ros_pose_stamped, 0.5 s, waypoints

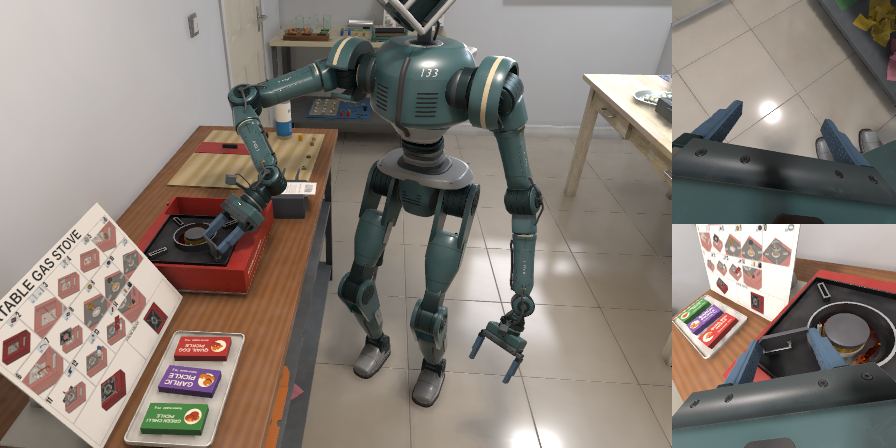R 622 -256 918, 82 -26 -51, -31 -95 -1, 67. L 224 370 468, 51 -17 -84, -35 -94 -2, 110. Base. Camera 1339 557 1618, -71 -46 -53, -54 84 -1
right_pose: {position: {x: 0.6222, y: -0.2557, z: 0.9177}, orientation: {x: 0.857, y: -0.137, z: 0.492, w: 0.072}}
right_gripper: {position: 0.0667}
left_pose: {position: {x: 0.2237, y: 0.3701, z: 0.4676}, orientation: {x: 0.945, y: -0.172, z: 0.276, w: 0.038}}
left_gripper: {position: 0.1100}
base: {forward: 0.0000, left: 0.0000, turn_left: 0.000}

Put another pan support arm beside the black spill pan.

right_pose: {position: {x: 0.6220, y: -0.2562, z: 0.9166}, orientation: {x: 0.858, y: -0.137, z: 0.490, w: 0.073}}
right_gripper: {position: 0.0837}
left_pose: {position: {x: 0.2237, y: 0.3699, z: 0.4674}, orientation: {x: 0.945, y: -0.172, z: 0.276, w: 0.038}}
base: {forward: -0.0001, left: -0.0001, turn_left: 0.000}
